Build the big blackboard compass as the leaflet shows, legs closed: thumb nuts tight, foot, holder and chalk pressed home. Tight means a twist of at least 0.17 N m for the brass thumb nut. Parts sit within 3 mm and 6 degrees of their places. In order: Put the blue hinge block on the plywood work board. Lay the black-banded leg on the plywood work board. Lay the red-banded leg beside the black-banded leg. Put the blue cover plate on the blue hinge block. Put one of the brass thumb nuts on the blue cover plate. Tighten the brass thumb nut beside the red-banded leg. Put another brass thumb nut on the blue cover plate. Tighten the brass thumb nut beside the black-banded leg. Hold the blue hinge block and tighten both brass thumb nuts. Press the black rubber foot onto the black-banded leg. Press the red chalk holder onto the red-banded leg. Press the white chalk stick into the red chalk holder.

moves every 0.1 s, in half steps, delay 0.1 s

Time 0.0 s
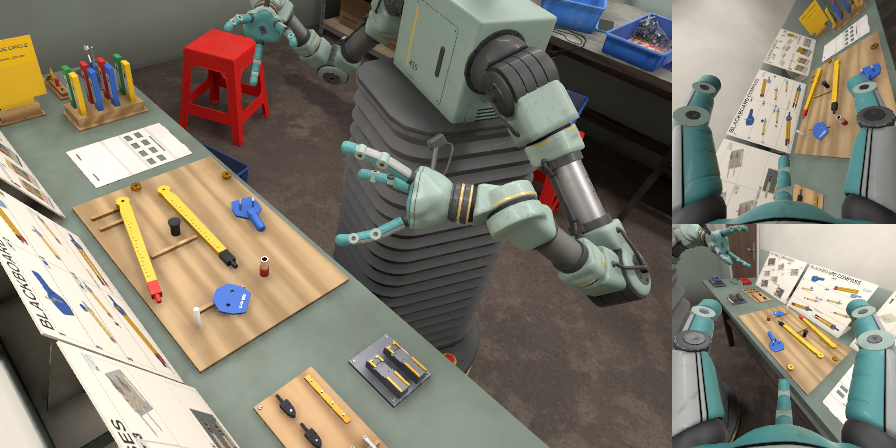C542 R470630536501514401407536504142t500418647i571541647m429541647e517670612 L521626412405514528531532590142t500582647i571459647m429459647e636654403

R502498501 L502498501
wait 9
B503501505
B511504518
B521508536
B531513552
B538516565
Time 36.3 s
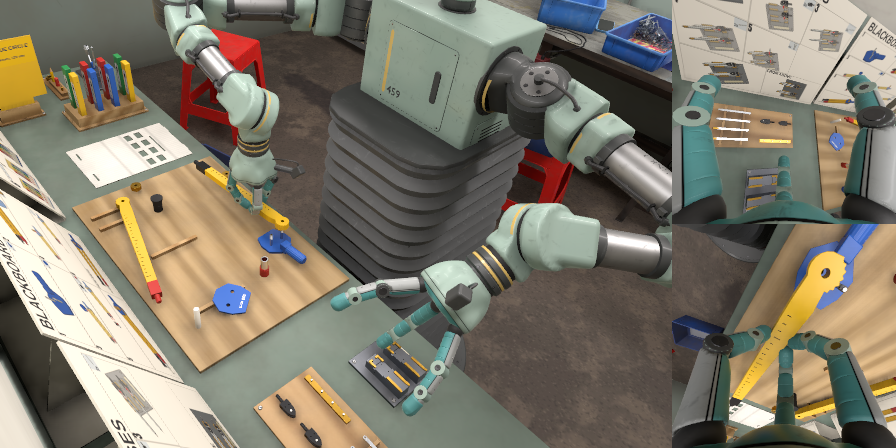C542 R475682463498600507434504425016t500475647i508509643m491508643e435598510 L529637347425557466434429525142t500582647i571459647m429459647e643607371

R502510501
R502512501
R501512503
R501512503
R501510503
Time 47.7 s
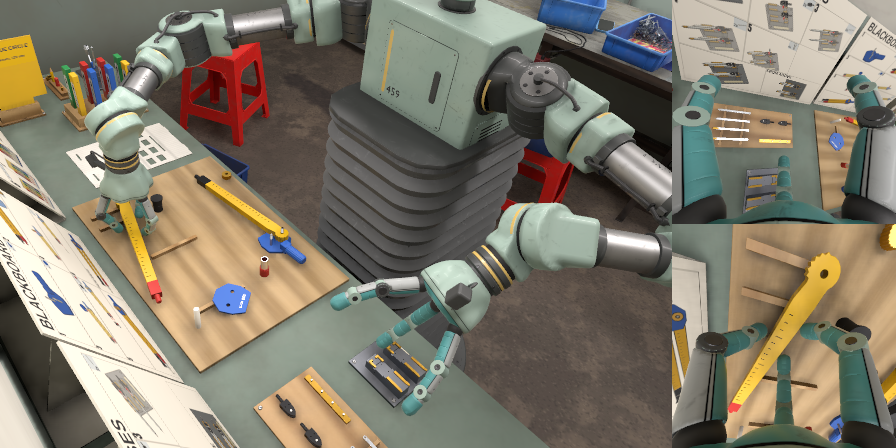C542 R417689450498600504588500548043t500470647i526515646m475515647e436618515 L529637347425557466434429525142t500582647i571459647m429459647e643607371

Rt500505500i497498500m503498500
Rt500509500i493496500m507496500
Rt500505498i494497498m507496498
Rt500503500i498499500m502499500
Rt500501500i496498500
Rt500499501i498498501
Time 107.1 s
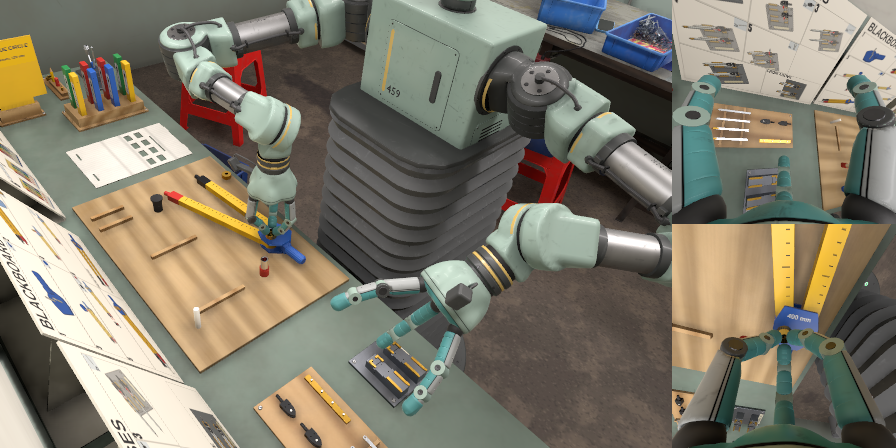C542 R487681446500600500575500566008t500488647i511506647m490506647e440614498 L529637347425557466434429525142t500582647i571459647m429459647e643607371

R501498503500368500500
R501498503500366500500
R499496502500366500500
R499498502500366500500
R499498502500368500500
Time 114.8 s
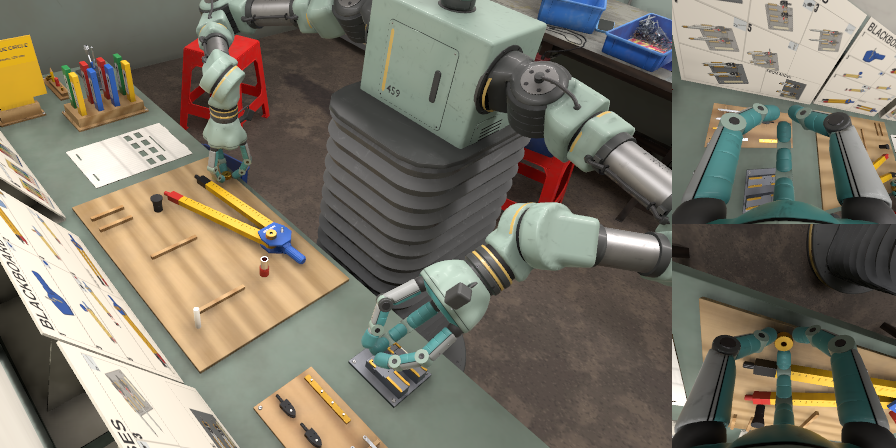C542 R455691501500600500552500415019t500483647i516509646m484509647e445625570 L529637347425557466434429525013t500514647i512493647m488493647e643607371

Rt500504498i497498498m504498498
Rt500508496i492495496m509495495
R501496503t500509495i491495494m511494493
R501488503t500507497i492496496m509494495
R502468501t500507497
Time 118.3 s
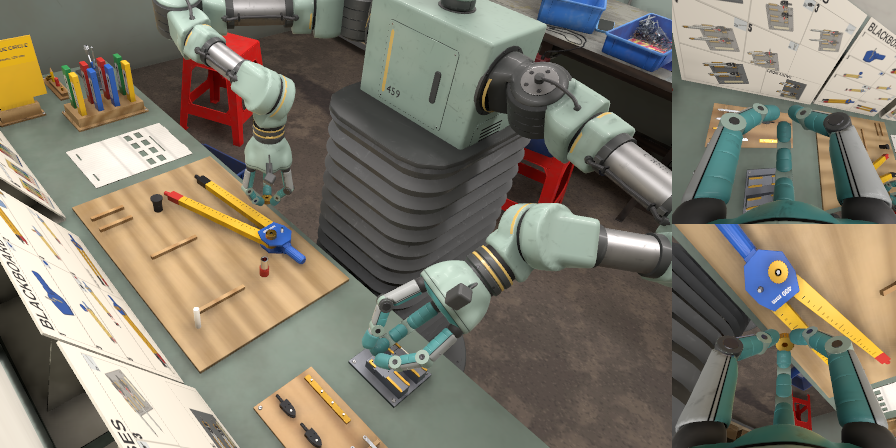C542 R483676463500600500405500531015t500485646i514508645m485508646e435602511 L529637347425557466434429525013t500514647i512493647m488493647e643607371

R529498466500392500500
R527498465500392500500
R526498467500394500500
R523504472500406500500
R518512478500426500500
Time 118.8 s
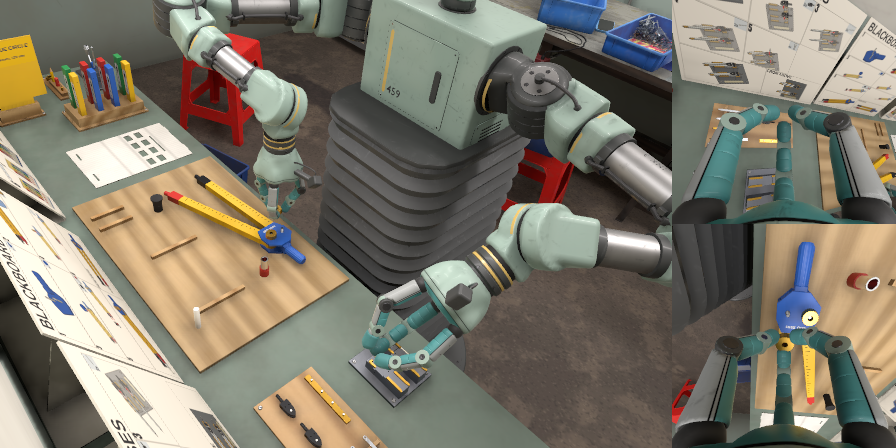C542 R489676455500600500411500455015t500485646i514508645m485508646e439595499 L529637347425557466434429525013t500514647i512493647m488493647e643607371

R513518487500450500500
R506520494t500508496i491496495m512492493
R503516499t500507497i493498497m509493495
hold
hold
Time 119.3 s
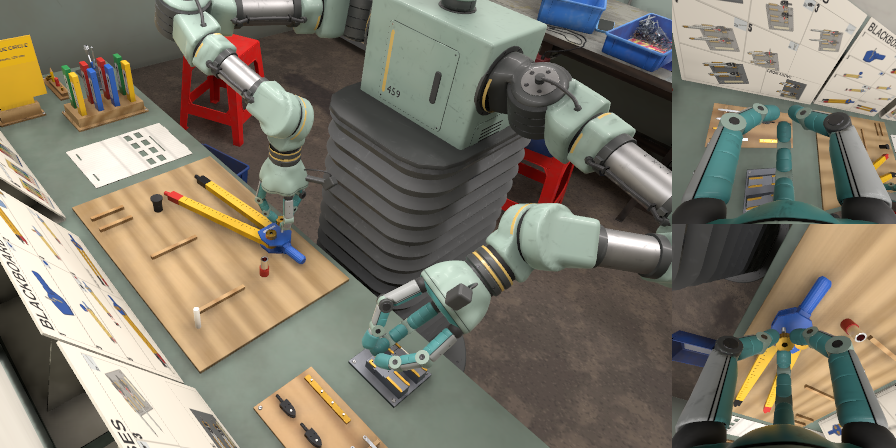C542 R492680451500600500432500427016t500485646i514509646m485508646e441595492 L529637347425557466434429525013t500514647i512493647m488493647e643607371

hold
hold
hold
R501498503499498502500
R502500504
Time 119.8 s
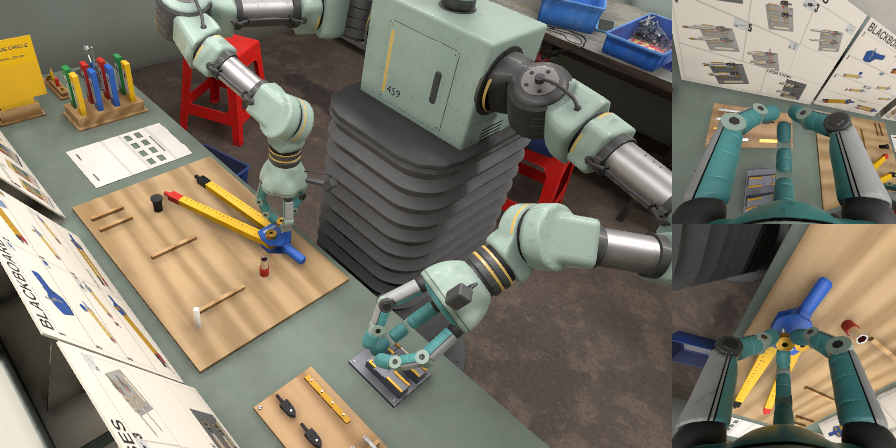C542 R492680451500600500432500427016t500485646i514509646m485508646e441595492 L529637347425557466434429525013t500514647i512493647m488493647e643607371

R504504505501498503500i493496497m511494494
R502506504
R502508504
R501508503
R500510504
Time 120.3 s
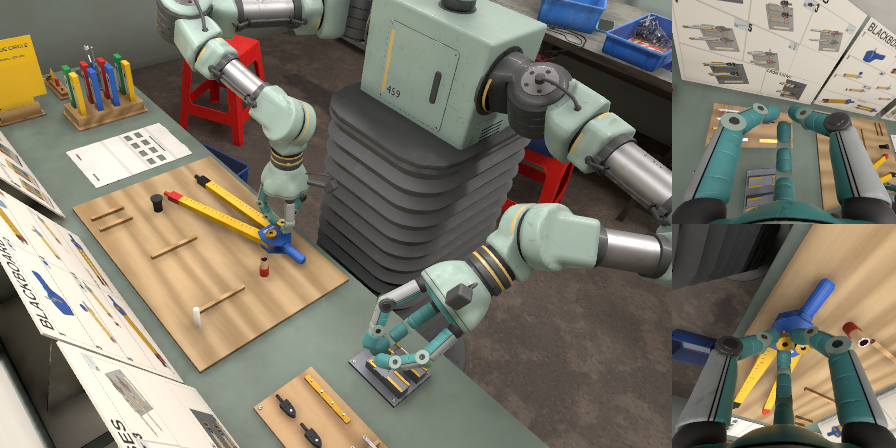C542 R492682451499600501433500426016t500485646i514509646m486508646e442595491 L529637347425557466434429525013t500514647i512493647m488493647e643607371

R500510504
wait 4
Rt500503499i496498499m505497498
Rt500499500i500500501m501500500
Rt500499500i501501500m499501500
Rt500498500i502502500m498501500
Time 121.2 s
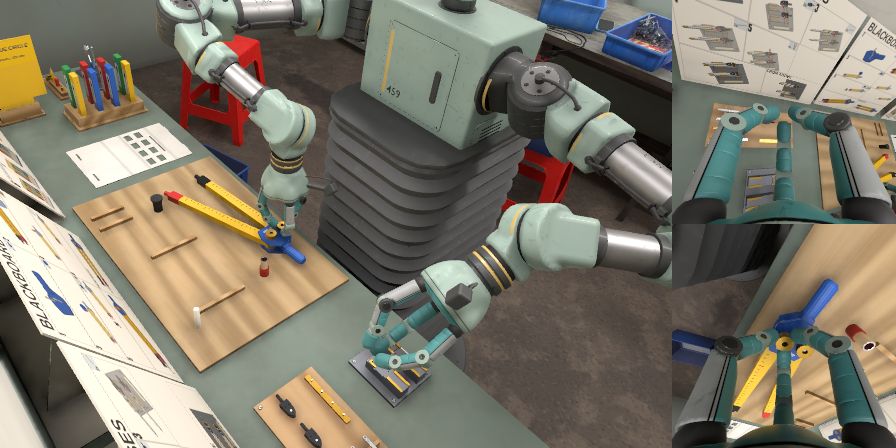C542 R492683452499600501433500426019t500483647i515509647m484509647e442597491 L529637347425557466434429525013t500514647i512493647m488493647e643607371

R501500503t500497499i503502499m497501499
hold
Rt500497500i501500500m499501500
hold
R499494502i501500501
R499486502t500499500
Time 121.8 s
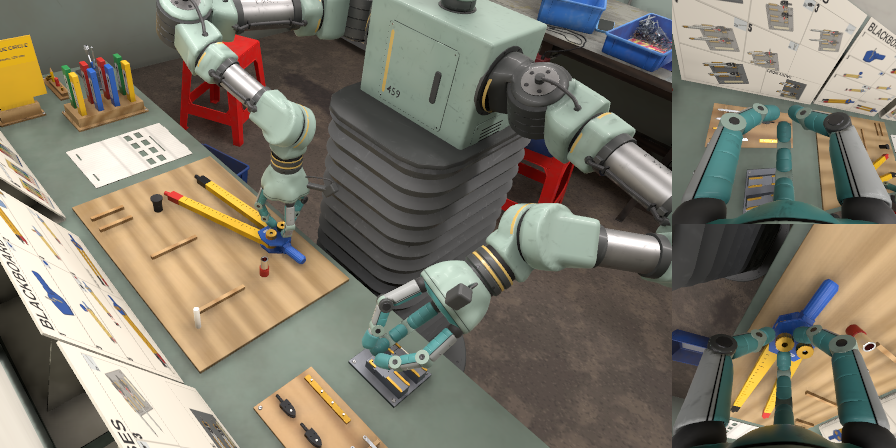C542 R492684452499600501433500426025t500480646i518510646m482510646e442597491 L529637347425557466434429525013t500514647i512493647m488493647e643607371

R499478502498500499500
R499476502m499500500
R499480502
hold
R502492501
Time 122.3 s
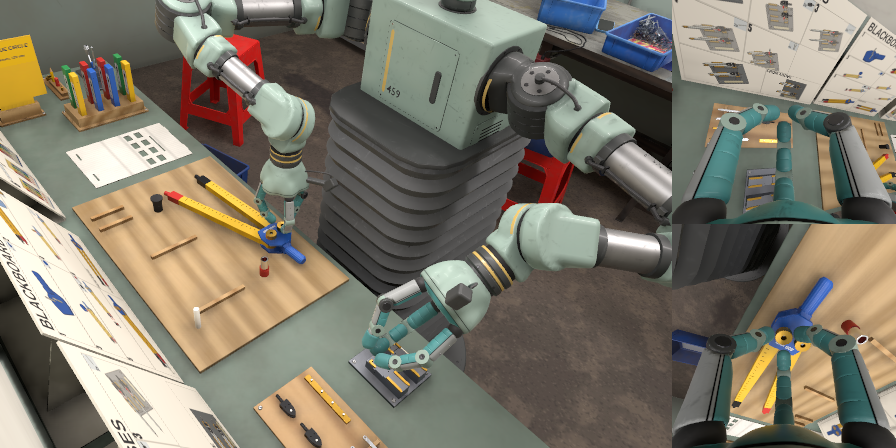C542 R492680451499600500433500426026t500479646i518511647m481510646e441594492 L529637347425557466434429525013t500514647i512493647m488493647e643607371

hold
hold
hold
Rt500503500i496498500m503498500
Rt500510500i495497500m509495500
Rt500507500m506497500
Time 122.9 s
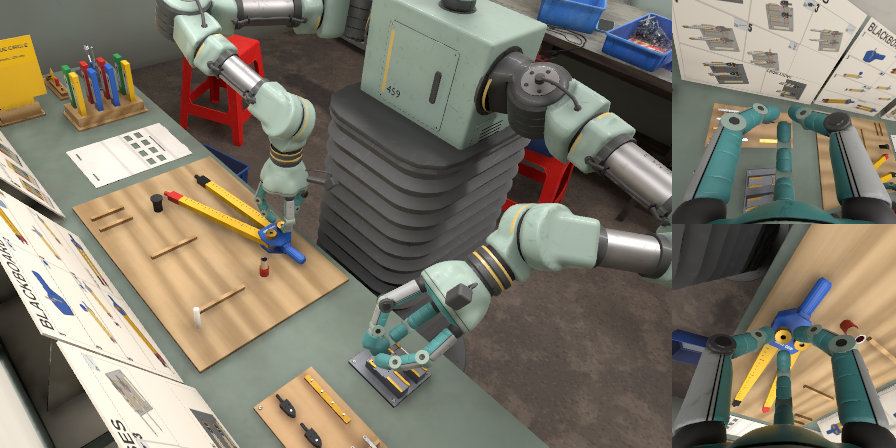C542 R492680451499600500433500426025t500479646i518510647m482510646e442594492 L529637347425557466434429525013t500514647i512493647m488493647e643607371

Ri495497500m505498500
Ri498499499m502499499
Rt500505498i493496496m507496496
Rt500502500i498498500m502499500
Rt500503499i495497498m505497498
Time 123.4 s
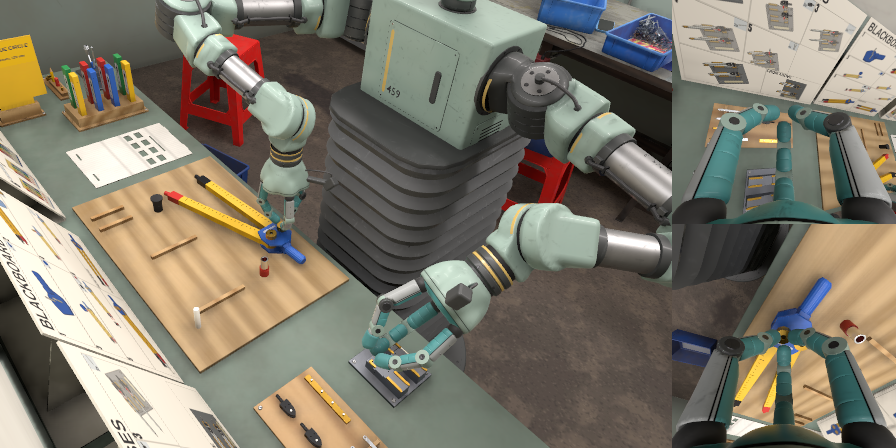C542 R492680451499600500433500426009t500487646i511507646m490506645e442594492 L529637347425557466434429525013t500514647i512493647m488493647e643607371

Rt500507496i489494494m510494494
Rt500501500i499500500m501500500
R500500504t500503499i496498498m504498498
R500506504t500500501i500501501m500501501
R500512504498508499500t500498501i503502502m497502502
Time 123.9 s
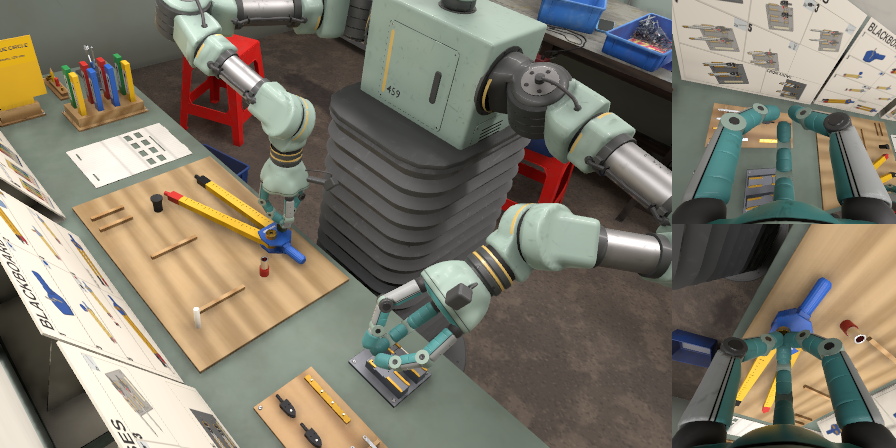C542 R492680451499600500433500426000t500491645i507504644m493504644e442594492 L529637347425557466434429525013t500514647i512493647m488493647e643607371

R500512504498546499500
R501508503498590499500t500498501
R501506503501626498500
R501506503501642498500t500497502m497501502
R501506503500646500500i503502502m497502502
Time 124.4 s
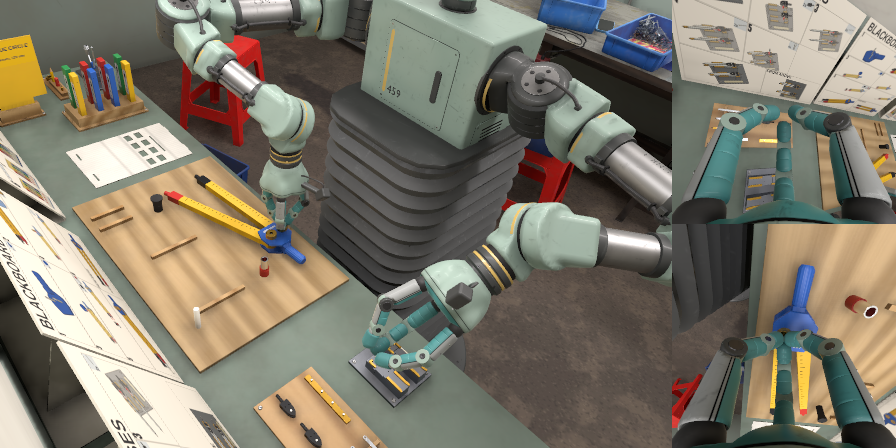C542 R492681451500600500403500476002t500491645i508505645m492505645e440601494 L529637347425557466434429525013t500514647i512493647m488493647e643607371

R500506504500646500500t500496502m496502502
R500506504500646500500i504502502
R500506504500646500500t500495503m495502503
R500506504500646500500i504503503
R501506503500646500500t500498501m494502503
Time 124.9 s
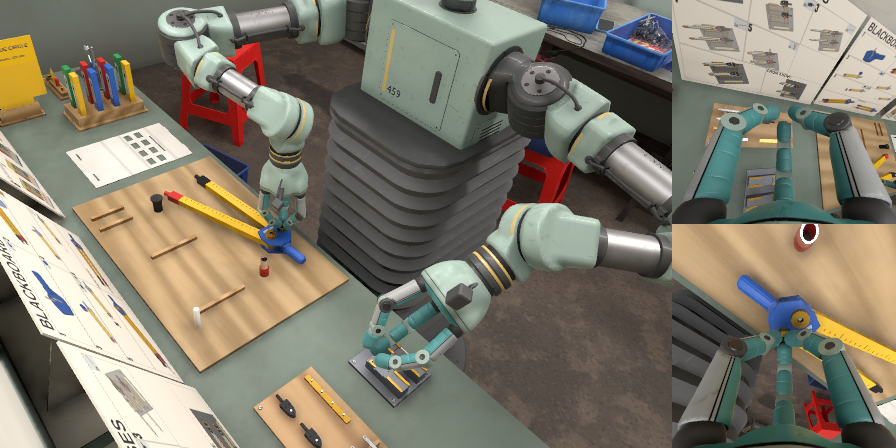C542 R492681451500600500423500564005t500487647i509504646m492506646e440610497 L529637347425557466434429525013t500514647i512493647m488493647e643607371

R501508503500646500500t500501499i504504503
R501508506500646500500t500502499
R501508506500646500500m493501503
R501508506500646500500i505504503m493500503
R501508506500646500500i505505503m492500503
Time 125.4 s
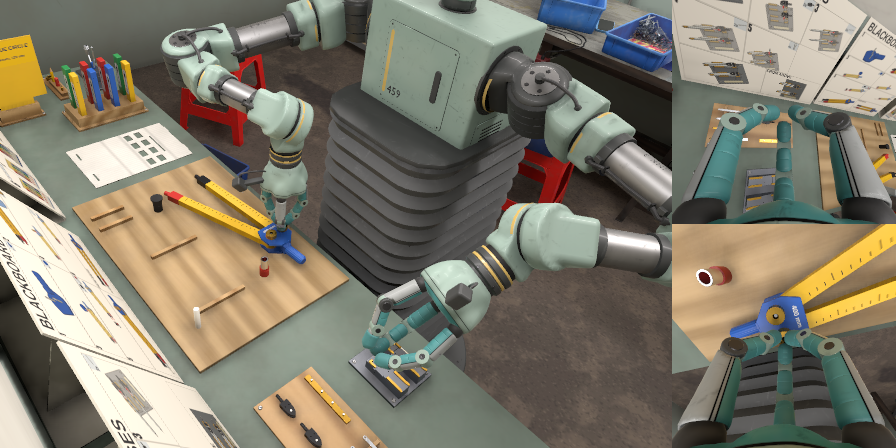C542 R492681451500600500516500599005t500488647i509504646m492506646e441620499 L529637347425557466434429525013t500514647i512493647m488493647e643607371

R502508504500646500500
R502508504500646500500e510540506
R502508504498646499500i505506503m492500503e508530505
R502508504498646499500m491501503e502512504
R502508504498646499500i505507503e501506503
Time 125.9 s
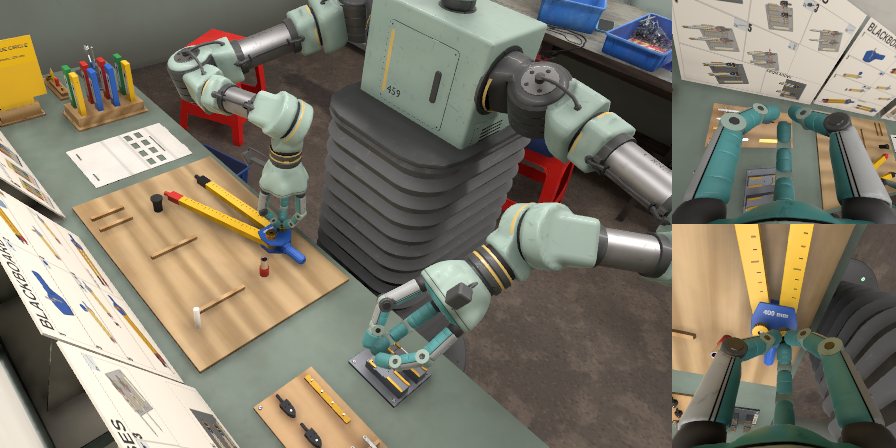C542 R492681452500600499596501527005t500488647i509504646m491505646e443630501 L529637347425557466434429525013t500514647i512493647m488493647e643607371

R501508503501646498500e502506501
R501508503501646498500i506508504e503510502
R501508503501646498500m491502504e508522503
R501508503500638500500i506508504e511534505
R501508503500600500500i507509504e511536505
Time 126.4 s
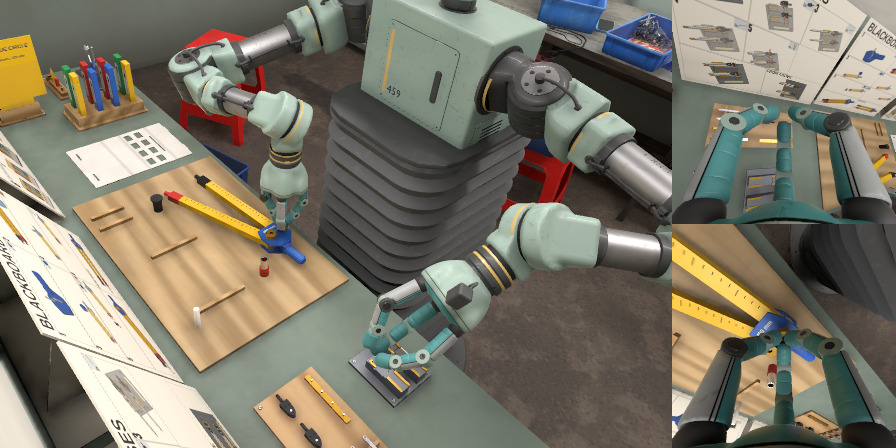C542 R492681452500600500573500431005t500488647i509504646m491505646e443631501 L529637347425557466434429525013t500514647i512493647m488493647e643607371

hold
Rm491502504
Ri507509505
R501508503500502500500m490502505
Ri508509505
